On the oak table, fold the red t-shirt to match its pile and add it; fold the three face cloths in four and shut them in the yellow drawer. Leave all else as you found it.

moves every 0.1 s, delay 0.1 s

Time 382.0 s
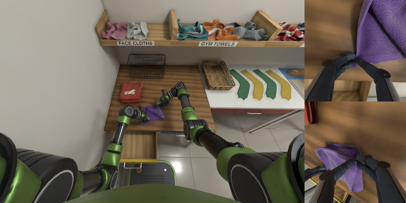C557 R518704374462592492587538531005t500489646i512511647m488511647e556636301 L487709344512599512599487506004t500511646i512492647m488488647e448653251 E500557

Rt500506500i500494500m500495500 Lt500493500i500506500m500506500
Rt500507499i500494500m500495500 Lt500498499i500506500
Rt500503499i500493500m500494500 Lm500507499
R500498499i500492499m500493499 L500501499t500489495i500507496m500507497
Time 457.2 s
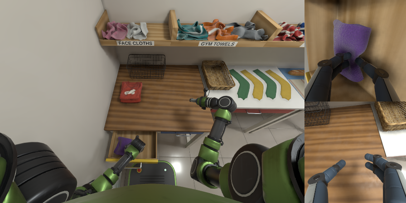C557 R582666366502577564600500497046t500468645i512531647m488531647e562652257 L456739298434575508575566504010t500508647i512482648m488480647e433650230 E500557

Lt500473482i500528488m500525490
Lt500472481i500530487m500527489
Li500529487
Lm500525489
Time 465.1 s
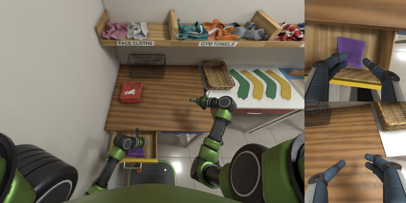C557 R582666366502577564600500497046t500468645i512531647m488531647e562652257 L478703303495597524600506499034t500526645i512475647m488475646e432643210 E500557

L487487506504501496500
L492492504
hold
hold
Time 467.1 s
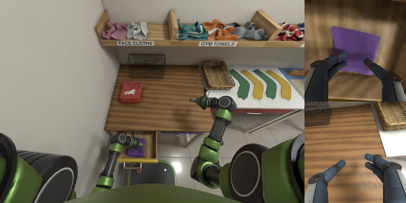C557 R582666366502577564600500497046t500468645i512531647m488531647e562652257 L470728302500600506600500498040t500529645i512472647m488472646e443647217 E500557

L500526498
L500521499
L500515499
L499509499
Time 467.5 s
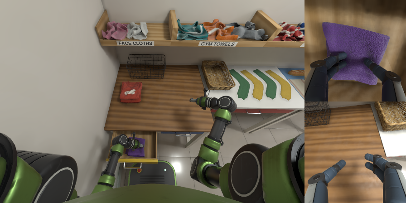C557 R582666366502577564600500497046t500468645i512531647m488531647e562652257 L470737302500600506600500498040t500529645i512472647m488472646e444648219 E500557

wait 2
Lm500500501
hold
L500504499
L501504499
L503504499t500500501m500500501
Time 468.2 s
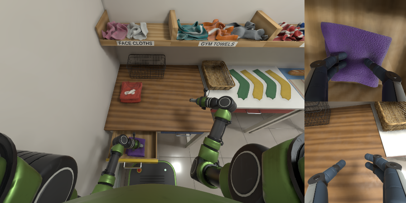C557 R575674362502577564600500498046t500468645i512531647m488531647e555660253 L463746298500600506600500498040t500529645i512472646m488472646e437656216 E500557

L505504498t500500501
L508504498
L510504498
L511504498t500503501
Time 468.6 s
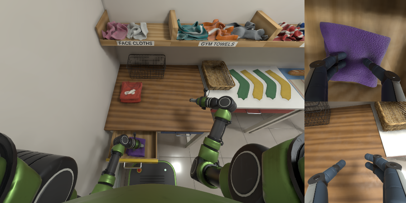C557 R575674362502577564600500498046t500468645i512531647m488531647e555660253 L465746298500600506600500498039t500527645i512471647m488470647e436656216 E500557

L511504498t500504501m500503501
L510504498i500502500
L508504498t500505501
L506504498m500504500
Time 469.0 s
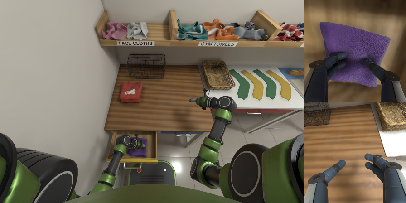C557 R575674362502577564600500498046t500468645i512531647m488531647e555660253 L468746298499600507600501498039t500527645i512471647m488470647e434657217 E500557

Lt500505501i500503500
Lt500505501m500504500
Lm500504500
Lt500505501
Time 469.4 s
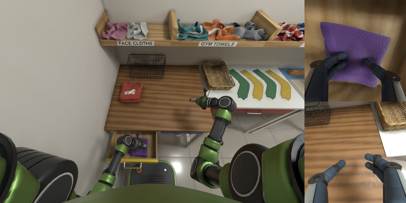C557 R575674362502577564600500498046t500468645i512531647m488531647e555660253 L470746298500600507600501498040t500529646i512472647m488472647e434657217 E500557

hold
L501504498m500504499
L503504498
L505504498t500504500
L509504497m500502500
L511504497
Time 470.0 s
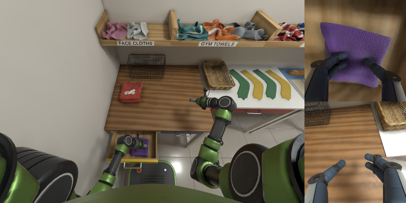C557 R575674362502577564600500498046t500468645i512531647m488531647e555660253 L471746298500600506600500498039t500530646i512473646m488473646e434657218 E500557

L514504497
L515503498
L516503498t500503501i500500501m500501501
L517503498
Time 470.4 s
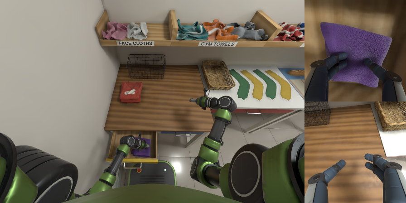C557 R575674362502577564600500498046t500468645i512531647m488531647e555660253 L475746298500600506600500498040t500530645i512473646m488473646e432657219 E500557

L516503498
L514503498t500502501
L511504498
L509504498
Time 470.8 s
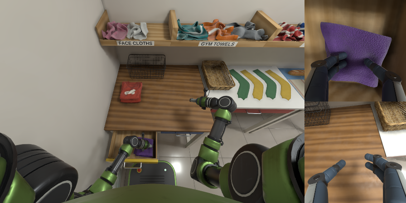C557 R575674362502577564600500498046t500468645i512531647m488531647e555660253 L480746298500600507600500498040t500530645i512472647m488472647e430657221 E500557

hold
Li500500499
hold
hold
L500498498
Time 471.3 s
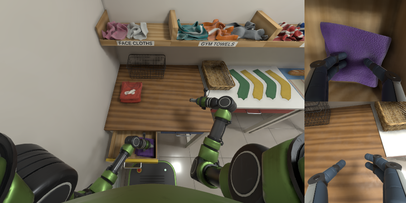C557 R575674362502577564600500498046t500468645i512531647m488531647e555660253 L482746297500600506600500498040t500529646i512472646m488472647e430658222 E500557

L500492498
L499483498
L498474499m500501499
L497466499501500500500t500499500m500500499
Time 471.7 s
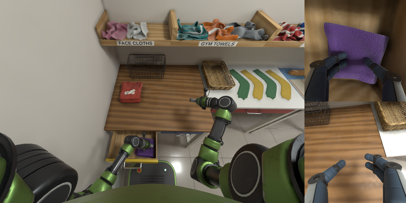C557 R582666366502577564600500497046t500468645i512531647m488531647e562652257 L489734301500600506600500498041t500531646i512472646m488473647e436649225 E500557

L496462499503500500500t500498499m500499499
L495460500504500500500m500498500
L494460500505500500500
L494460501505500500500
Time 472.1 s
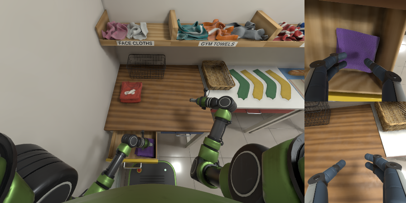C557 R582666366502577564600500497046t500468645i512531647m488531647e562652257 L487721301500600510600500498040t500530645i512472646m488473646e434648221 E500557

L494462501505500500500
L493464502507500500500
L492467504509500500500
L491469507511500500500
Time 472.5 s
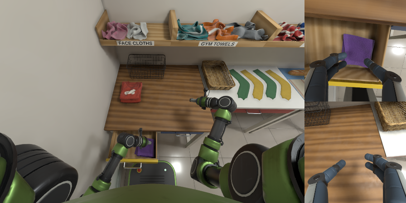C557 R582666366502577564600500497046t500468645i512531647m488531647e562652257 L485708302501599517600500498040t500529645i512472646m488472646e432646216 E500557

L491470511513500500500
L491471515514500500500
L490472519514500500500
L489472524514500500500
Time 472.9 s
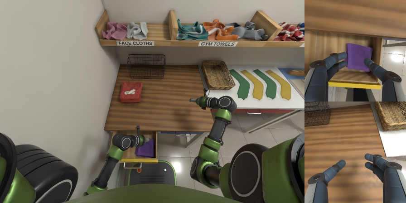C557 R582666366502577564600500497046t500468645i512531647m488531647e562652257 L482697307501595532600500497040t500529645i512472646m488472646e431643210 E500557

L488473527514500500500
L488475530514500500500
L487477533514500500500
L487480533513500500500
